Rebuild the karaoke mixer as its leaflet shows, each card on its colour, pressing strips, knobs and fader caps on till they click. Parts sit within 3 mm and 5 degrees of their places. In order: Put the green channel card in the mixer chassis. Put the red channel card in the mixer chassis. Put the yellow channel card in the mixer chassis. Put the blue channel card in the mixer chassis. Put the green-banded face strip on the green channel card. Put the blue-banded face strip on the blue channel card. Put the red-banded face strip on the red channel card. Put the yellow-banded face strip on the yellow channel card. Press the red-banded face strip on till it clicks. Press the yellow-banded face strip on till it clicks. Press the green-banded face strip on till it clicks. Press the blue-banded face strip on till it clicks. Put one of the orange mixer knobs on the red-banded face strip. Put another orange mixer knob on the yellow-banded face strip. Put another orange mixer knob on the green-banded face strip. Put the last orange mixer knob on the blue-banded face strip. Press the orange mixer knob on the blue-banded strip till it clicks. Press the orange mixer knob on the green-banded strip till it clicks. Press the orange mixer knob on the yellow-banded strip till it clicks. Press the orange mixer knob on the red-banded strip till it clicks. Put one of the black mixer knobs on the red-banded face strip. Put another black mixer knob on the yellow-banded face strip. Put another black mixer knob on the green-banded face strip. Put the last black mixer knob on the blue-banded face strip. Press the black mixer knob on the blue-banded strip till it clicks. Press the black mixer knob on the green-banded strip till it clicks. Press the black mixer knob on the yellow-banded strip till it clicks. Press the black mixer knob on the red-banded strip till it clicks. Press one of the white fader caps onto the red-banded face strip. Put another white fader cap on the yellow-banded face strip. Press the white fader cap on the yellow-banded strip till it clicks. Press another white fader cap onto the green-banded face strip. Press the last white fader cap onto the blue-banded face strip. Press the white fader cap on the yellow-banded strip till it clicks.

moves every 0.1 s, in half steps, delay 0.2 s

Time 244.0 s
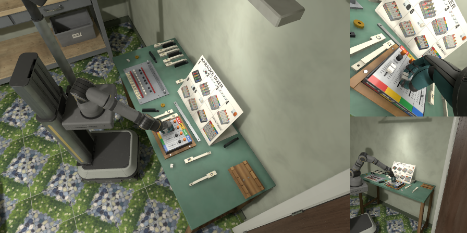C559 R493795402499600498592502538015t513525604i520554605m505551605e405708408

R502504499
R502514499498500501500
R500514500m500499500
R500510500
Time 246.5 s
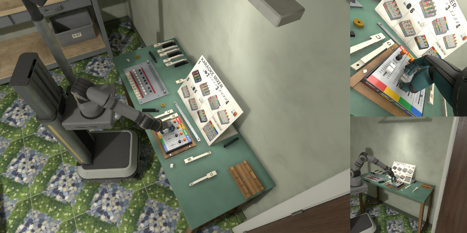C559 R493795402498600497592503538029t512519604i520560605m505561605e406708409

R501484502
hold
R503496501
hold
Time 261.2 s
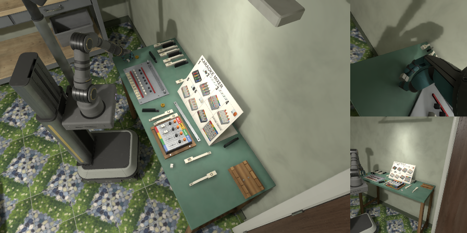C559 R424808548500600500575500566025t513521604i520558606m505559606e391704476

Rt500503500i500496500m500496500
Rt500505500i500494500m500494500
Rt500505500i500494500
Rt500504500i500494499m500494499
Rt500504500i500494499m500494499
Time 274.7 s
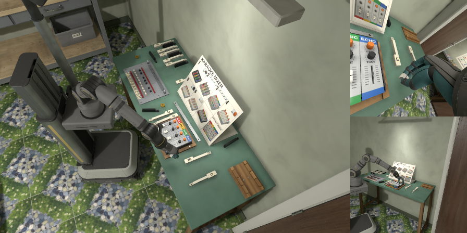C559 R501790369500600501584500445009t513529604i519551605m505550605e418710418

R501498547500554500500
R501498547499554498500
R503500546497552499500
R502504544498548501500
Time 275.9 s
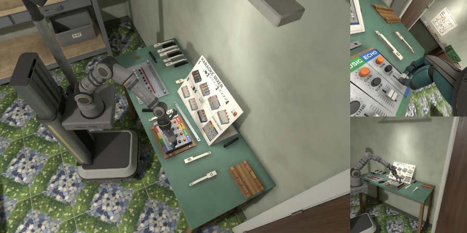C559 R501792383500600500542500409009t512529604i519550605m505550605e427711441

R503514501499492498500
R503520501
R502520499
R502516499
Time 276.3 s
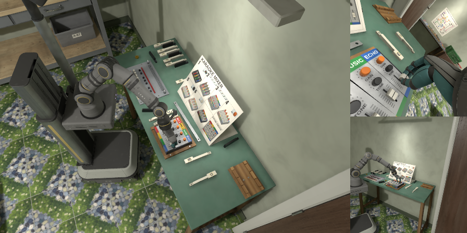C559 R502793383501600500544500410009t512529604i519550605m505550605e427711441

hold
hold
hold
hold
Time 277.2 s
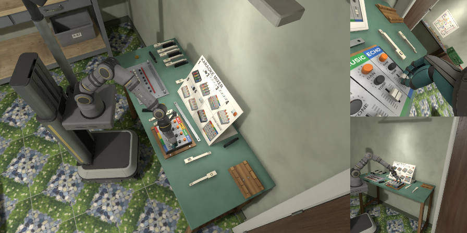C559 R502796383501600500545499411009t512529604i519550605m505550605e428712441

R499514498
hold
hold
R500510500
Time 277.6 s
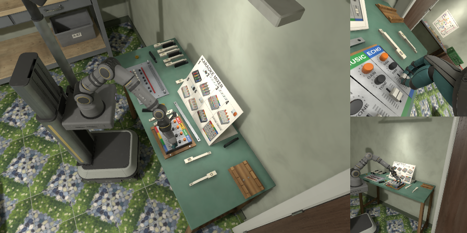C559 R502797383502600500545499411008t512529604i519550605m505550605e429712441

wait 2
R500508500t501511496i500494498m500494498
R500504500t500499500i500499500m500499500
R500502500i500501500m500501500
R500496500t500499500i499502500m500502500
R500484500t500499500i500503500m500503500
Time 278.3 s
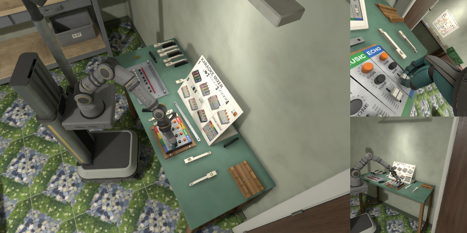C559 R502797383501600500545499411011t512527604i520550605m505550605e429712441

R500466500t500498500i500503500m500503500
R494442509t500491500i500509500m500509500
R487424520t501487500i500513500m500513500
R479418537t501489500i500511500m500511500
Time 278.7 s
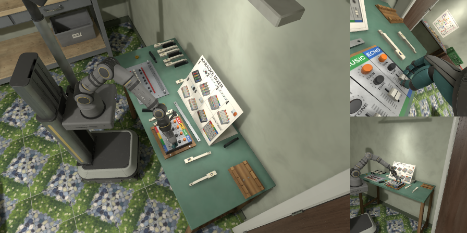C559 R502793383501600500545499411018t512524604i519555605m505555605e427711441

R475422547501500502500i501506500
R474438545
R479454537
R486472523
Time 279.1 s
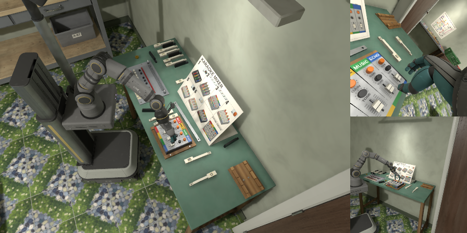C559 R498780390501600500545499411039t512514604i520565605m505565605e418704444

hold
hold
hold
hold
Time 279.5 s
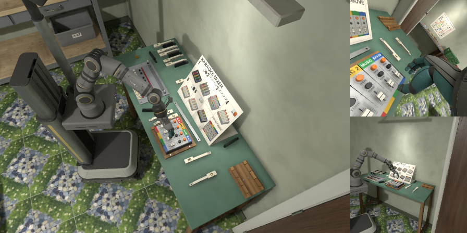C559 R496777392501600500545500411040t512513604i520565605m505566605e415703445

R491498520501502502500t500506500i500495500m500496500
R483502541499504503500
R479530553499506503500i500495500m500496500
R479562553500506500500t500503500i500497500m500496500
R486576537t500503500m500499500
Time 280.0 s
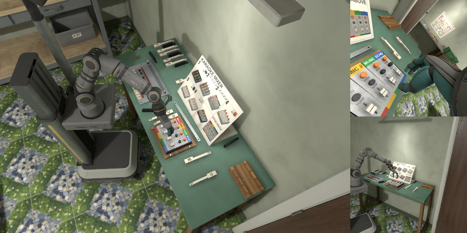C559 R494779398500600500543500410030t513519604i520560605m505562605e413702446

R492570521t501511498i499495499m500496499
R496546509t500501500i500499500m501500500e517508504
Rt501509498i499495499m500495499
Rt500495501i500502501m500500501
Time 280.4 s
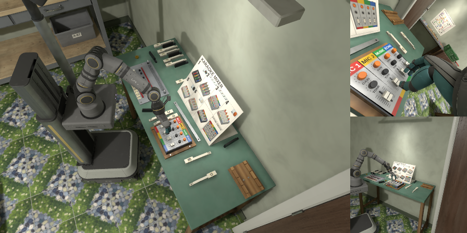C559 R493789402500600500542500409021t513524604i520557605m505559604e416703449

hold
hold
hold
R500514500500508500500
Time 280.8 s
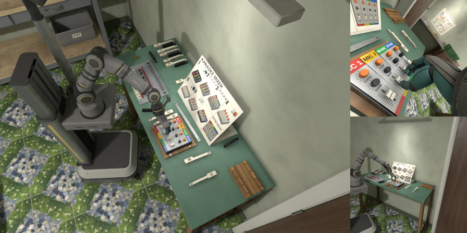C559 R493790402500600500542500409025t513521604i520558606m505558605e416703449

R500528500500514500500
R500538500500514500500
R500536500
R499526498
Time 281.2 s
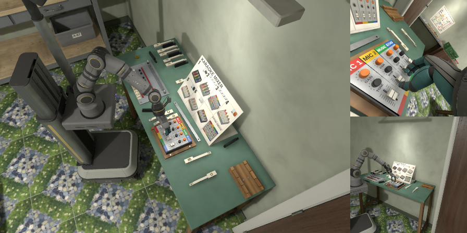C559 R493793402500600500537500407026t513520605i520559606m505559605e418705450

R501514497500502500500
hold
hold
hold
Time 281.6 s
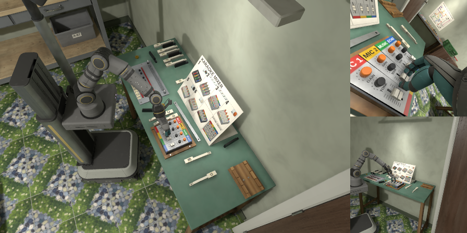C559 R493797402500600500536500407026t513520605i520559606m505559605e420706451

Rt500504500i500496500m500497500
Rt500506500i500494500m500495500
Ri500493500m500495500
Rt500505500i500493500m500495500
Rt500505500i500493500m500495500
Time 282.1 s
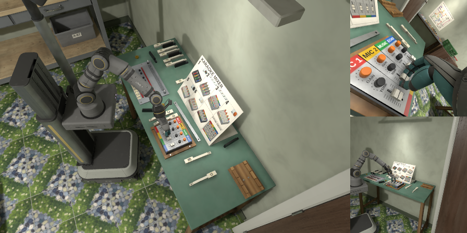C559 R493797402500600500535500407017t513525605i520554606m505555605e420706451

Rt500505500i500493500m500495500
Rt499500500i500498499m500495500
Rt500505498i499494498m500498499
Rt501515495i498490496m500494497
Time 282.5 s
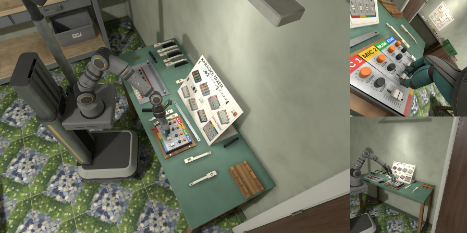C559 R493796402500600500535500406011t513527605i520550607m505550606e420706451

Rt502524491i497486495m499491495
Rt503525489i497485494m499489494
Rt503525489
hold
Ri497484494
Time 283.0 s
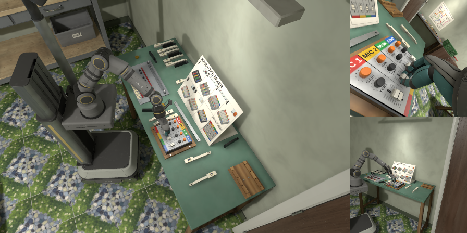C559 R493797402500600500535500407008t513529604i520549606m505550605e420706451

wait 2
R500500500500488500500
R500500500500478500500
R500500500500468500500
R500500500501464502500
R500500500501464502500
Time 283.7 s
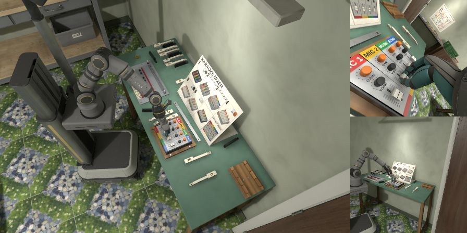C559 R493797402500600500542500409008t514529604i520550607m505549605e419705450

R500500500500466500500
R501498502500474500500t500524490i497483493m500492496
hold
Rt498524490m500493497
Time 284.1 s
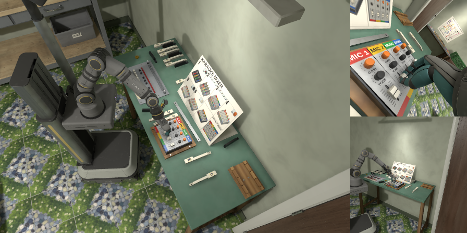C559 R493797402500600500559500419008t516529604i519551607m505548604e417704447

R500500500
hold
Rt497523489i500481492
hold
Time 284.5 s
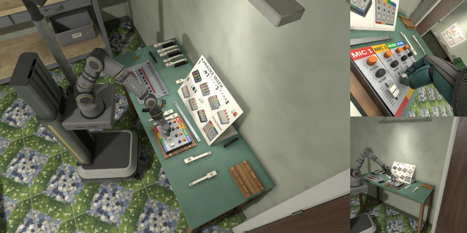C559 R493796402500600500562500421008t516529604i517551607m505548605e416703446

R500500500500492500500
R500500500500484500500t499524490i498484494m499491496
R500500500500484500500
hold
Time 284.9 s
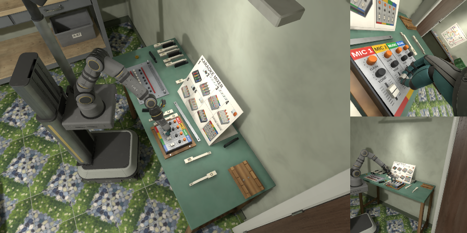C559 R493797402500600500565500424009t513528604i521550606m505549605e416703446

hold
hold
hold
R500498500500510500500
R500498500500520500500
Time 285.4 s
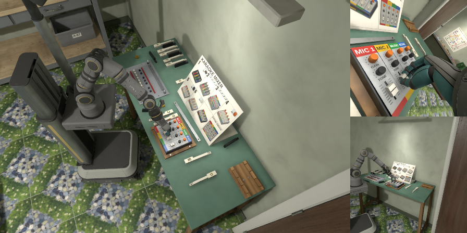C559 R493797402500600500567500426009t513528605i521550607m504548605e416703445

R500496500500530500500
R499496503500534500500
R500496500500536500500
R500496500500534500500
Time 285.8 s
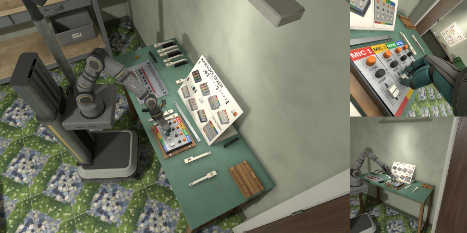C559 R493796402500600500557500418008t512528605i521549606m505549605e417704448

R500496500500524500500
hold
Rt504524490m500489494
hold
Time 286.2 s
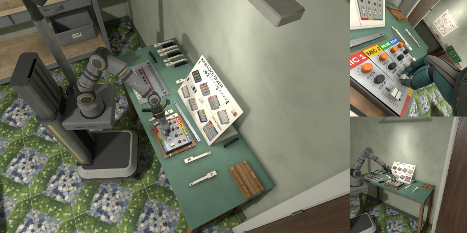C559 R493796402500600500543500410008t510528604i521548606m505550606e419705450

hold
R500498500500514500500
R500502500500526500500
R500508500500526500500
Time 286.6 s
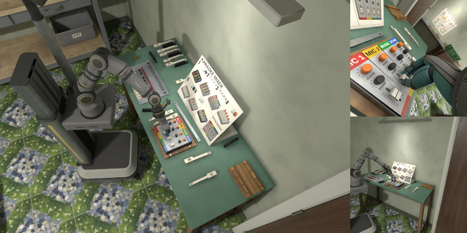C559 R493796402500600500540500408008t510528604i522548606m506550605e419705450

R498514501t506524490i496486494
R500514500
hold
R498510501501502502500
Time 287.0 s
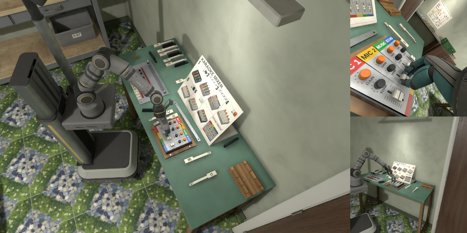C559 R493797402500600499531499405008t510528604i522547606m506550605e421707452

hold
hold
Rt507525489
Rt506519493i496489496m499492497
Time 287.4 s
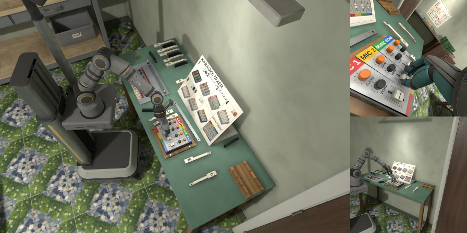C559 R493797402500600500530500405009t511528604i521548606m506551605e422707452

R500506500t502507498i498496499m500497499
R501504502t500499500i500501500m500501500
R500500500t500499500m500501500
R498496501t500498500i501502500m500502500
R500482500t500498500i500502500m500502500
R500466500t501495500i500507499m500505500
R505442490t501490500i499514499m500511500
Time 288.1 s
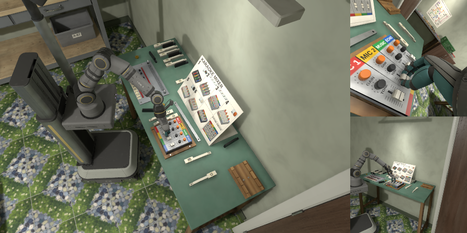C559 R493797402499600500530500405013t510526605i522550606m506553605e421707452

R508424479t502488500i499515499m500513500
R516418462i498511500m500509500
R518422451t501495500m500503500
R518438451i499501500
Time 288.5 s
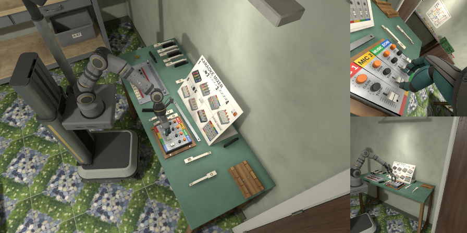C559 R493788400500600500531500405035t512516605i521563605m506564605e418704449

R515452460
R510472475
hold
hold
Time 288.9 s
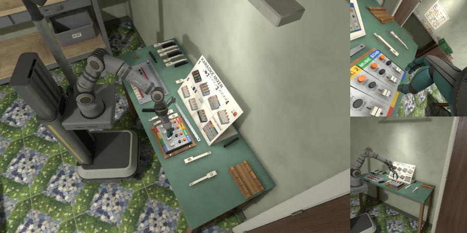C559 R496778393499600500531500405040t512513605i520565605m506565605e418704446

R501498497
hold
hold
R491498520500492500500t501504500i500497500m500497500
R483502541500484500500t501506500i500495500m500495500
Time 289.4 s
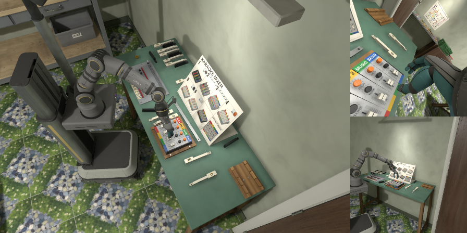C559 R496777392499600500531500405040t512513605i520565605m506565605e418704446

R478532554501480497500i500495500
R478564552501480497500t500502500i500498500
R486578537500486500500t500506499i500497499m499497499
R492570521t500502500i500498500m500498500
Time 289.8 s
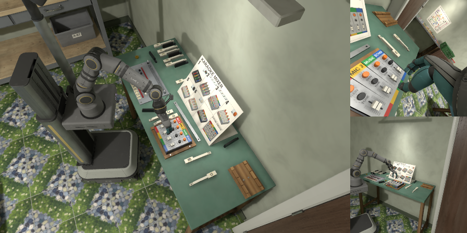C559 R493782400501600500540500408030t513518605i520561605m506561605e414702447

R496546509t500506498i500497499m500497499
Rt501514496i499493499m500493498
Rt500502500i500499500m500499500
Rt500507499i500497500m500497500
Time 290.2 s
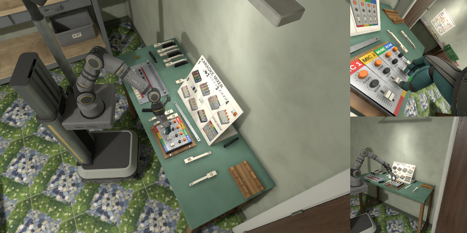C559 R493790402500600500542500409020t513524603i520557604m506557604e416703449

Rt499492502i501503501m500504501
Rm500503501
R502502499502498499500m500503501
R500514500502490499500t500496501
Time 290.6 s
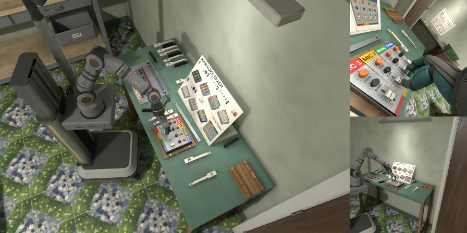C559 R492790402500600500542500409022t513523604i520557605m506558605e416703449

R500526500502484499500
R498536501500484500500
R500536500
R500528500
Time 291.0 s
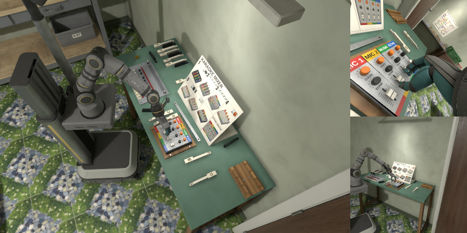C559 R492794402500600500548500413025t513520605i520558605m506559605e416704449

hold
hold
hold
hold
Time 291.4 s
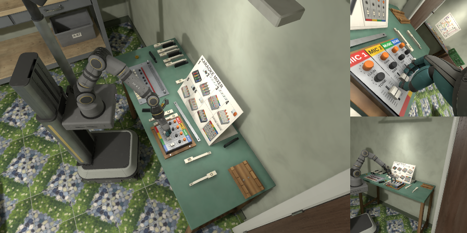C559 R492797402500600500549500413026t513520605i520558605m506559605e418705449

Rt500504500i500497500m500497500
Rt500506500i500495500m500495500
Rt500506500m500495500
Rt500505500i500495500m500495500
Rt500505500i500495500m500495500
Rt500505500i500495500m500495500
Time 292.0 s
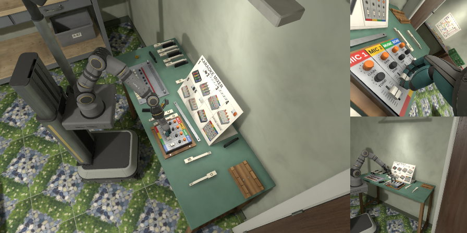C559 R492797402500600500549500413016t513525605i520553605m506554605e418705449

Rt500500499i499499500m500494500
Rt500506498i499497499m500497499
Rt501515494i498493497m499494496
Rt503524491i498489496m499490494
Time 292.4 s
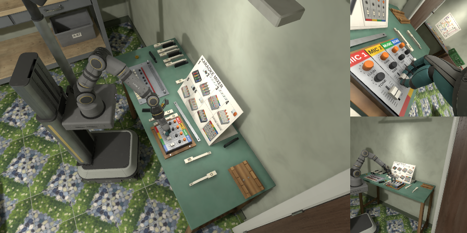C559 R493796402500600500549500413011t513527605i520551606m506550606e418705449

Rt503524490i498488495m499489494
hold
hold
R500498500500510500500
R500498500500522500500
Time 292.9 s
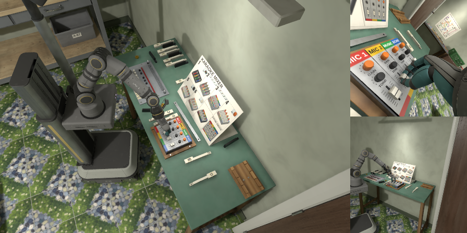C559 R492797402500600500549500413009t513529604i520550605m506550605e418705449

R500500500500532500500
R500500500500536500500
R499500498500536500500
R499500498500534500500
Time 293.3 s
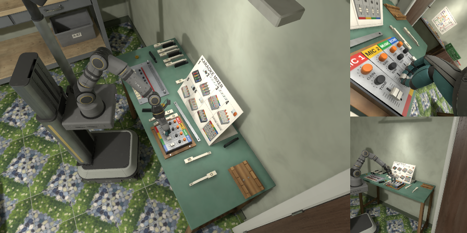C559 R493797402500600500535500406008t511529604i520549605m506551605e420706451

R499500498500524500500
hold
R499498498t507522491i498491497m498486494
hold
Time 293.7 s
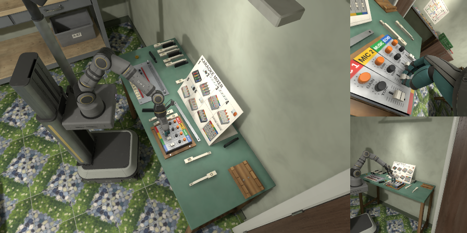C559 R493797402501600500523500403008t509529604i520548605m506552605e422708453

R499498498500502500500
hold
R500500500i498489495m500489494
R500500500500498500500
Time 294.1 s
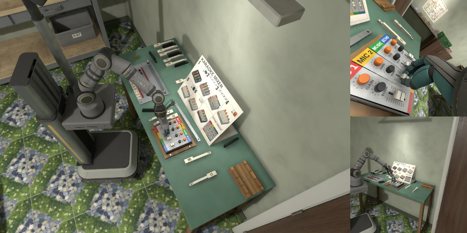C559 R493796402501600500522500402009t512529604i520550605m504550605e422708453

R500498500500486500500
R500496500500472500500
R500492500500464500500
R499486498500464500500
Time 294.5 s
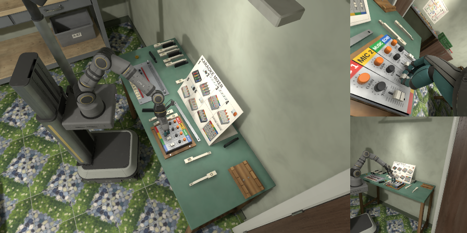C559 R493796402501600500530500405009t513529604i520550605m504550605e421707452

R499478498500474500500
R500476500
R500480500
R502488499
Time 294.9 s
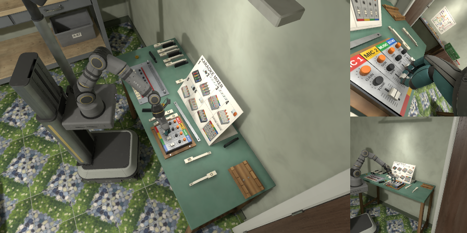C559 R492794402501600500543500410009t514529604i520550605m504550604e418704450

Rt502523490
hold
hold
R500506500503498498500
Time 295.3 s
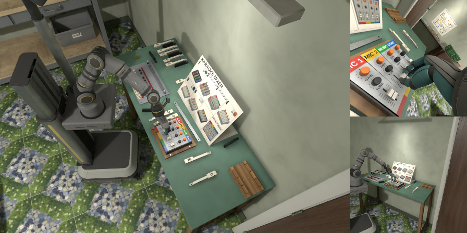C559 R492792402501600500543500410008t513529604i520550605m504550604e417704450

R500514500505496497500
R499520498
R501522497
hold
